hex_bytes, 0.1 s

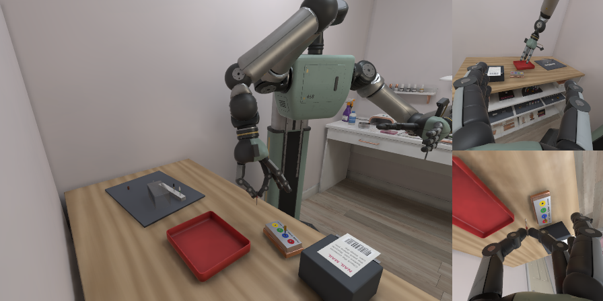R 80 310 536, 15 95 -28, 98 -10 20, 0, tips 0 -10 145, 23 78 145, 0 8 147, -23 80 145. L 544 187 663, -97 7 -25, -25 -5 97, 126, tips 0 76 145, 23 -74 147, 0 -74 147, -23 -74 147. Base. Camera 453, 0 33 94, 100 1 0

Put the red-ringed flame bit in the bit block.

73C8A18667C681176AFFF800800800800800800800800800800800800800800800800800800000800800800800800800800800800800800800800800800
